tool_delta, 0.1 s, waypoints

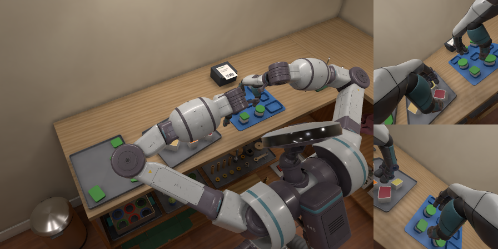R 288 1067 1075, 0 100 -1, -60 1 80, 62, tips 21 17 153, 33 99 155, 9 100 155. L 145 1043 933, 0 100 1, 38 1 -93, 49, tips 21 -23 154, 34 -92 154, 9 -93 155. Base. Camera 1248, -1 76 65, 100 1 0

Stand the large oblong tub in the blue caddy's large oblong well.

R595526508500500525500t500500500i500501500m500500500 L404541500499500503499t500499499m500500500 B500500500
